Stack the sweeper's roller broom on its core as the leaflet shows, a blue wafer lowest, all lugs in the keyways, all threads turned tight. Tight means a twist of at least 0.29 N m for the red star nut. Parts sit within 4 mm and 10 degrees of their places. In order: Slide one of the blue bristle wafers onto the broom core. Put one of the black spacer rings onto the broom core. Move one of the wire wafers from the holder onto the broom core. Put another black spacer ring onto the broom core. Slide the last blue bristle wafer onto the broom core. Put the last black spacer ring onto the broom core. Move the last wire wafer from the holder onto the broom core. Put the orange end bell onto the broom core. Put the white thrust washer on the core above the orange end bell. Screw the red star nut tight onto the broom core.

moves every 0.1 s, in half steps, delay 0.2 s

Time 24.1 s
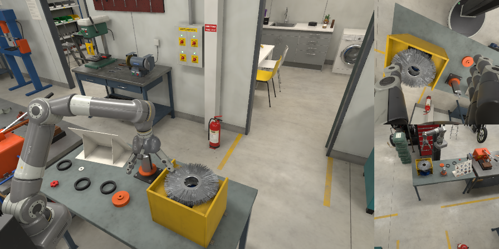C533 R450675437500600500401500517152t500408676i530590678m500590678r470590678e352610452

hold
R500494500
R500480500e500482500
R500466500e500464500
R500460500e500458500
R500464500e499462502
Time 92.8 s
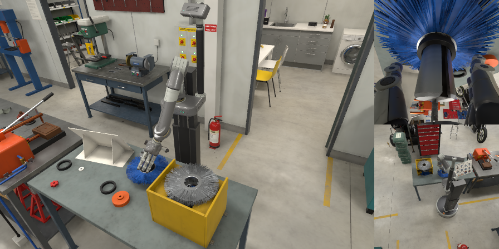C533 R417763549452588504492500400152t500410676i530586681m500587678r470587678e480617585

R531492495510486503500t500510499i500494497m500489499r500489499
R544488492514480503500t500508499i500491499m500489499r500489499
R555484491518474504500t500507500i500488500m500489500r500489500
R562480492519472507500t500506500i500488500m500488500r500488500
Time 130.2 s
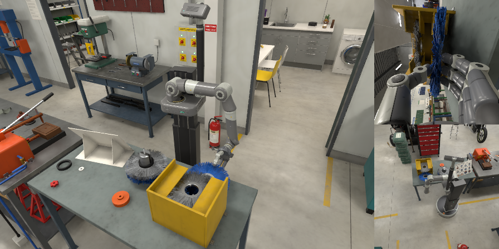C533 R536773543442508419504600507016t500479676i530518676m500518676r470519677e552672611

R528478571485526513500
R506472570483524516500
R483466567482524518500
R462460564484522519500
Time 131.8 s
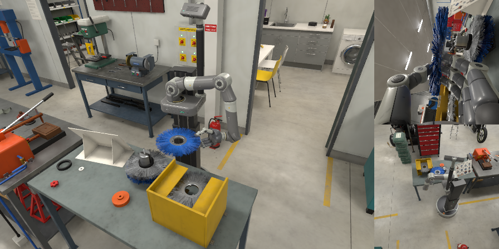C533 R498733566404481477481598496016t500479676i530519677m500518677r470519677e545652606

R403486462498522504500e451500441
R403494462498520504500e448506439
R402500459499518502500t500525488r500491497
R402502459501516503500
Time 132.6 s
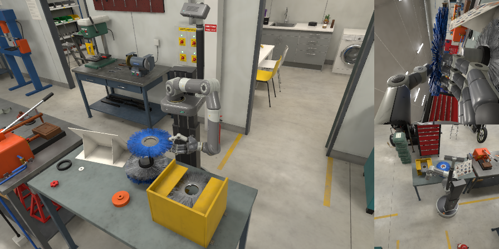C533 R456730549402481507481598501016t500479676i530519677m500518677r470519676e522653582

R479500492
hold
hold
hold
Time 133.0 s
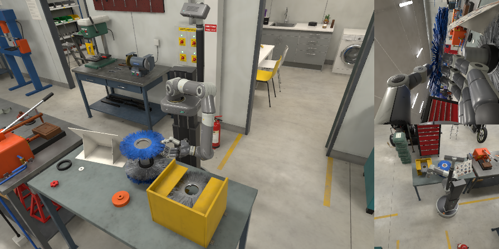C533 R448731546402481511481598502016t500479676i530519677m500518677r470519676e519654579

R500498500500500504500
R499500502
R499508502
R500516500
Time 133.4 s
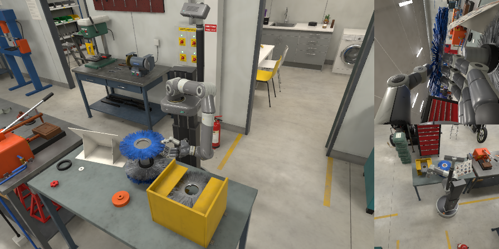C533 R448731546403480511481598502016t500479676i530519677m500518677r470519676e519655579

R500528500499502502500
R497540501499502497500
R496548503500502496500
R496546500498500495500e481522484
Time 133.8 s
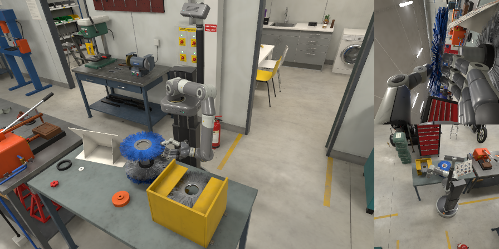C533 R448737546402481512481598502016t500479676i530519677m500518677r470519676e519660577

R497538501500500496500e482516487
R497528501e494514495
R502522501499500502500r500492498e501518498
R504518500e504520500
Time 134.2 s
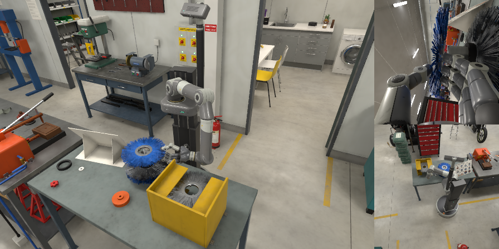C533 R448747546402487512487599502016t500479676i530519677m500518677r470519676e516664574

R503518499e506522501
R502520501e503522499
R502522501e503524499
R500520500e504526500
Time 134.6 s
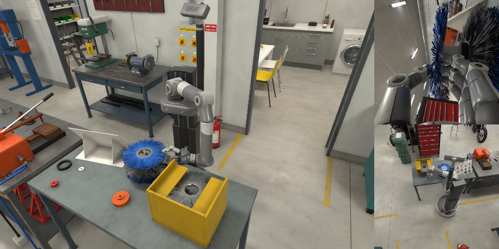C533 R448752546402487512487599501016t500479676i530519677m500519677r470519676e516669574

R500516500e505518503
R500508500
R500502500
hold
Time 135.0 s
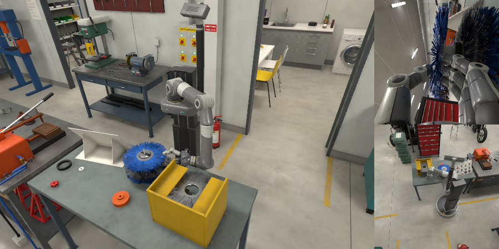C533 R448755546402487512487599501016t500479676i530519677m500519677r470519677e516673573

hold
hold
R500500500499500497500
R500500500499500488500
R499500502497500483500
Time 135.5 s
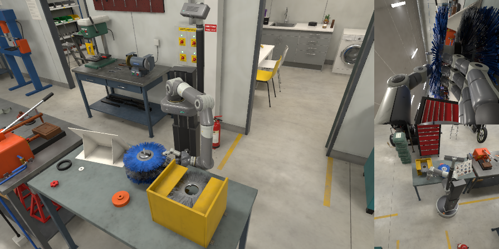C533 R448756546401488513488599501016t500479676i530519677m500519677r470519677e515672573

R499502502497500479500
R500504500497500474500
R500502500497500474500
R500500500497500479500
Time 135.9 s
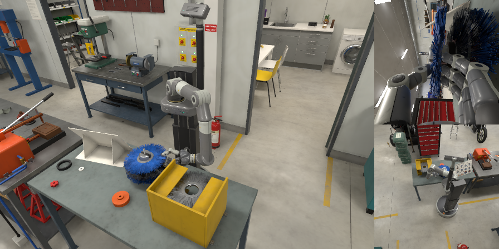C533 R448757546401506513506600499016t500480675i530519677m500519677r470520677e509660572

R502500501498500486500
R502500501499500493500i500488496m500488496r500489497
hold
hold
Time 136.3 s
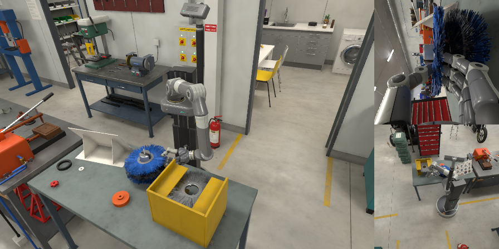C533 R448757546402518512518598498015t500481674i530520678m500520678r470521678e504653571

R502502501499500497500t500517493i500491497m500490497r500491497
R502504501t500506498i500497499m500497499r500497499
R500504500t500499500i500501500m500501500r500501500
R500504500t500498500i500502500m500502500r500502500
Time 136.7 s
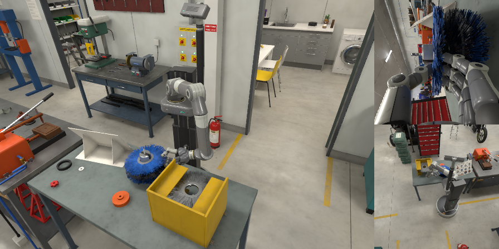C533 R448758546403519512519598497016t500481675i530521678m500521678r470522678e503652571

R500504500t500497500i500503500m500503500r500503500
R502504501t500496500i500504500m500504500r500504500
R507502499t500485501i500513500m500514500r500514500
R517502497t500477501i500522500m500518500r500523500
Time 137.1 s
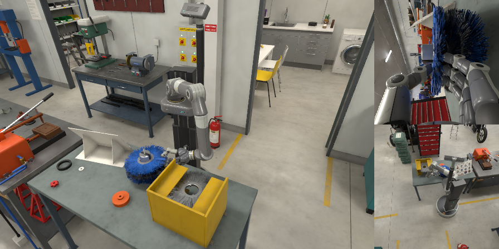C533 R448759546403519512519598497020t500478675i530522678m500522678r470523678e503653571

R533498496501500498500t500472500i500533498m500529499r500535498
R541490493500500496500t500471500i500534498m500540497r500526500
R537470492497502492500t500471500i500538497m500548494r500536497
R529450490496504485500t500475500i500527498m500538493r500524499
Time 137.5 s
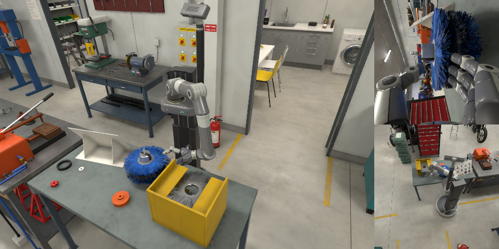C533 R455758545403521512521598497074t500452676i530551677m500549678r470552677e506652572

R511430487494504477500i500510501m500512500r500512500e452406521
R486418487492506471500i500499502m500494504r500501502
R462418486492510467500m500489505
R448426484490510466500i500497501r500498501
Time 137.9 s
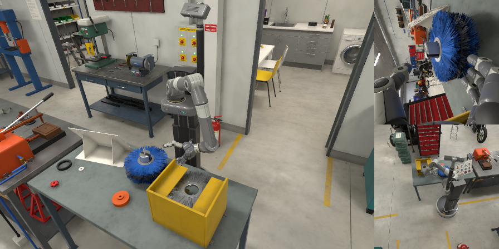C533 R456741542410541514540591491125t500428676i530573678m500577676r470573678e497632578

R431436482489510468500m500496501
R418446482489512468500
R406460483489512468500
R399470484490512471500
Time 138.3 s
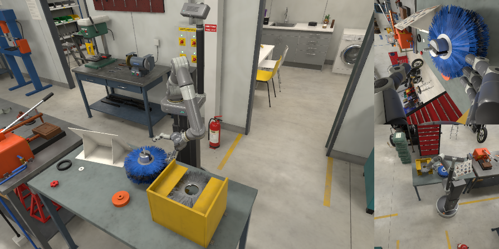C533 R443730539422561516558579482121t500427676i530572678m500571678r470572678e476612588

R397482488491512473500
R394492488490512475500
R391500491489512477500
R391504496488512479500
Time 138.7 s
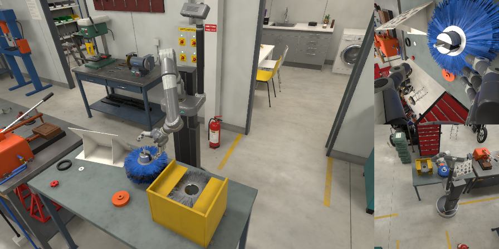C533 R421726535439577518571563470121t500427676i530571678m500571678r470572678e459605595

R394512499490510480500
R395518500492510480500
R394522502491510482500
R395526505490510484500
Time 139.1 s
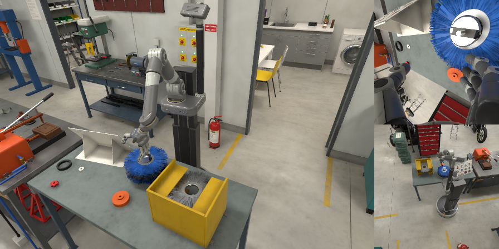C533 R397728534454587517577549460121t500427676i530571678m500571678r470572678e444606598

R395530509490510484500
R398532513490508484500e419532512
R400536513492508485500
R402538514492510485500
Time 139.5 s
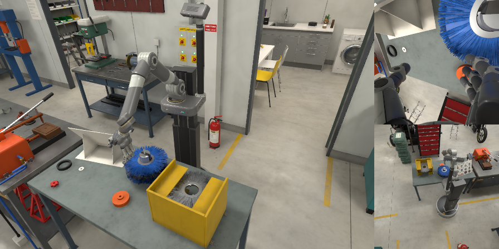C533 R374735536467593514579536451121t500427676i530571678m500571678r470572678e428613599

R403542517491510487500
R404544520491508487500
R406546523491508487500
R407548526491508487500
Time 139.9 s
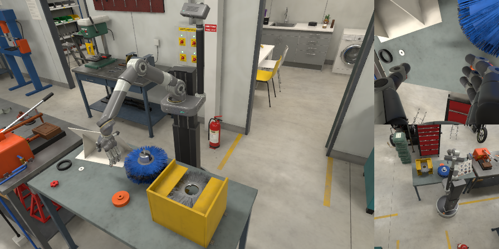C533 R352745539479597511579524443121t500427676i530571678m500571678r470572678e411624601

R411550528490508488500
R413552529492510489500
R414554531492508489500
R417556533492508489500
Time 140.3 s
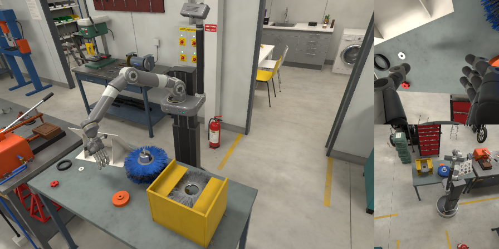C533 R332756545490599507576512437121t500427676i530571678m500571678r470572678e396639605

R427552531494508490500
R440542527493506492500
R459530520495504496500
R476518513496502498500
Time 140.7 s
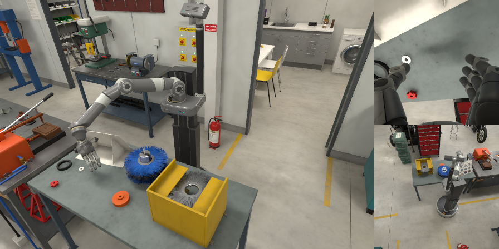C533 R314768552499600502573502432121t500427676i530571678m500571678r470572678e385658609

R489508504
hold
hold
hold
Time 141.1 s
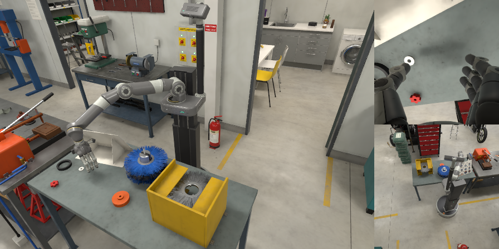C533 R312769553500600501573501431121t500427676i530571678m500571678r470572678e384663610

B501500499
B508500492
B520500478
R496502500 B534499464
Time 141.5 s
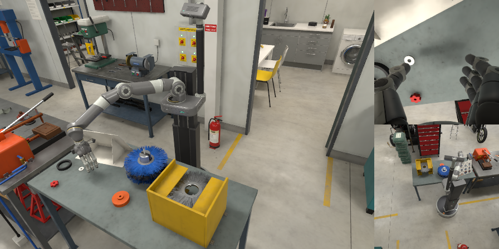C533 R309769554499600500571501430121t500427676i530571678m500571678r470572678e383663610

B545498452
R496502500 B553497444
R499500502 B558497440
R499500502 B558497440
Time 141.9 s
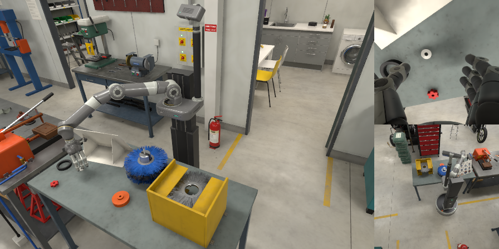C533 R287769561499600501561501421121t500427676i530571678m500571678r470572678e367663606

B554497443
B546498451
B535499464
R504498500 B522499477
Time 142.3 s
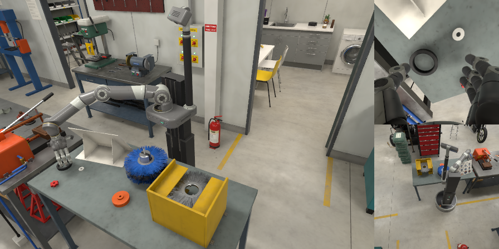C533 R259770574500600501547501412121t500427676i530571678m500571678r470572678e346663605

R504498497
hold
R504496500
hold
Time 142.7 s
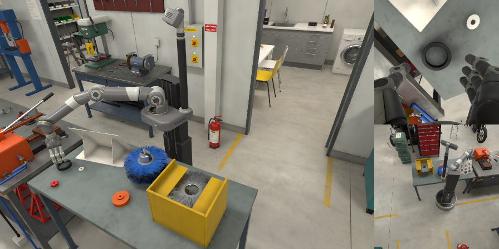C533 R254769577500600501543501410121t500427676i530571678m500571678r470572678e341663604

hold
hold
hold
hold
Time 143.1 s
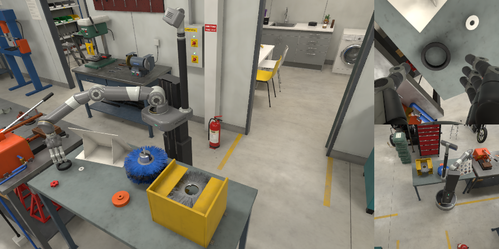C533 R254769577500600501543501410121t500427676i530571678m500571678r470572678e341663604

hold
R498504499
R498512499
R498524499
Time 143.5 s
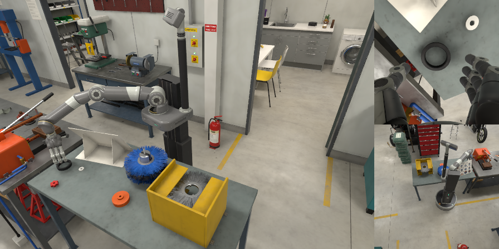C533 R254770577500600501543501410121t500427676i530571678m500571678r470572678e341663604

R498532499498500499500
R498534499
R498534499
R499526497
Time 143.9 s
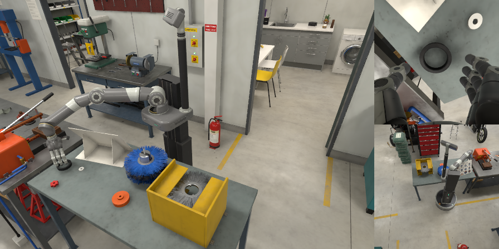C533 R254776577500600500543500410121t500427676i530571678m500571678r470572678e340669604

R501516498
R500506500
hold
hold
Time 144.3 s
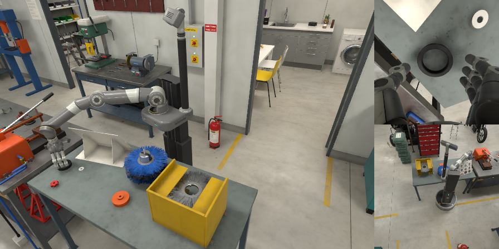C533 R253780576500600500543500410121t500427676i530571678m500571678r470572678e340672603

R499506502
R499514502
R499526502
R498532499
R498534499
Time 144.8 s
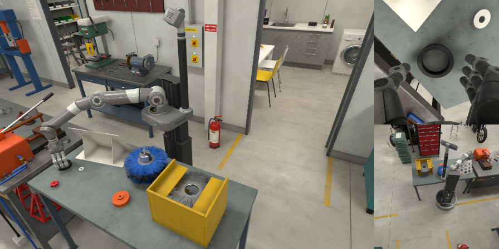C533 R253783577500600500543500410121t500427676i530571678m500571678r470572678e340676603

R497532501
R499522502
R500510500
R500504500
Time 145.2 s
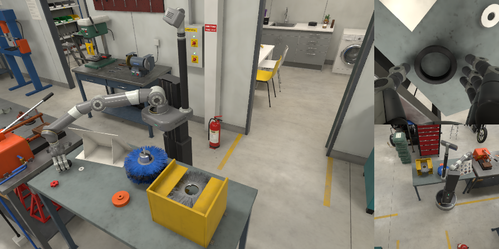C533 R253790577500600500543500410121t500427676i530571678m500571678r470572678e340682602

hold
hold
hold
Rt500504500i500495500m500495500r500496500
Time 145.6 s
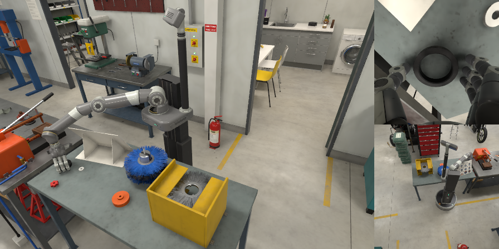C533 R253791577500600500543500410121t500427676i530571678m500571678r470571678e340683602

hold
Ri500495500m500495500r500496500
Rt500503500i500495500m500494500r500495500
Ri500495500m500494500
Rt500503500i500495500m500494500r500495500
Rt500503500i500495500m500494500r500495500
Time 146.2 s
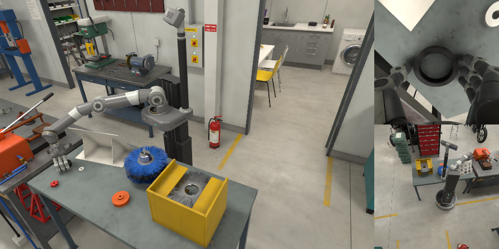C533 R253791577500600500543500410110t500431676i530565678m500564678r470566678e340683602

Rt500504500i500495500m500494500r500495500
Rt500504500i500495500m500494500r500495500
Rt500505500i500495500m500499500r500495500
Rt500499500i500495500r500495500
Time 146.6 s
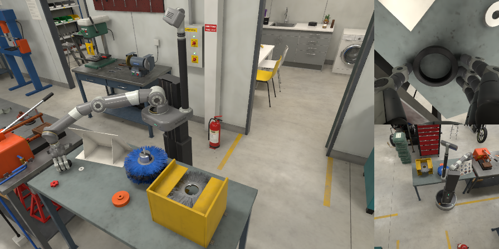C533 R253791577500600500543500410100t500434676i530558678m500557678r470560678e340683602

Rt500499500i500495500r500495500
Ri500495500r500495500
Ri500495500r500495500
Ri500495500r500495500
Ri500495500r500495500
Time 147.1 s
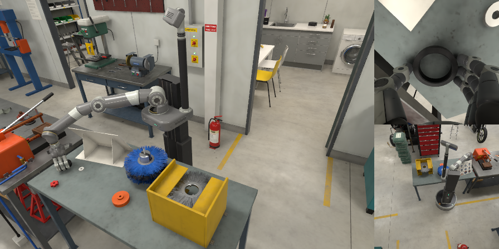C533 R253791577500600500543500410102t500433676i530551678m500558678r470553678e340683602

Ri500495500r500495500
Ri500500501r500495500
Ri500501500r500495500
Rt500511501i500497500m500497501r500498500
Rt500523500i500491499m500491500r500493499
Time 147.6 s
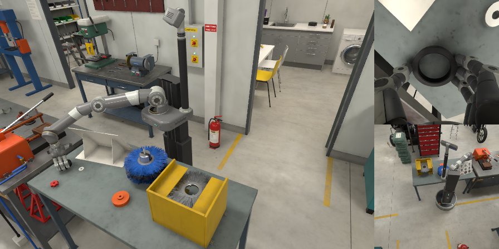C533 R253791577500600500543500410102t500432676i530549678m500558678r470547678e340683602

Rt500532498i500486498m500486499r500488498
R500496500t500533497i500484498m500484499r500484498
R500488500i500483498m500483499r500483498
R505476498
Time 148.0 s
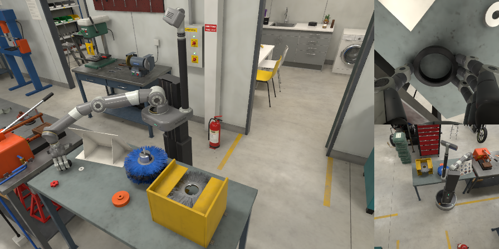C533 R253790577500600500543500410096t500437676i530548678m500557678r470548678e340683602

R512462495500498500500
R524446487500492500500
R540436477500488500500
R556432472500484500500
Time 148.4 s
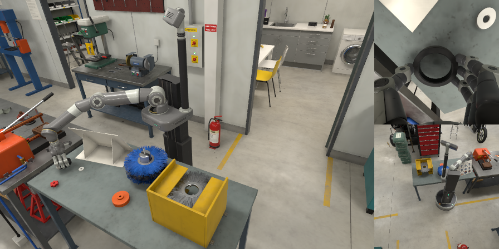C533 R255783575500600500546500411096t500437676i530548678m500557678r470548678e340671603

R570434470500480500500
R581436471501480498500
R585438472501482498500
R586442475501482498500
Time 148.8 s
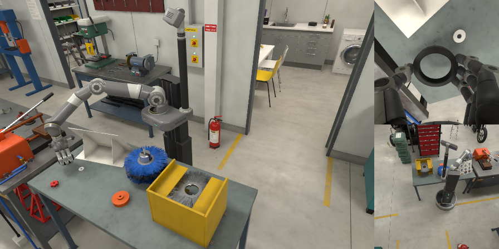C533 R273766568499600500559501419096t500437676i530548678m500557678r470548678e346645605

R589444477499482497500
R590446479499482497500
R589448481501484498500
R592448480502484496500
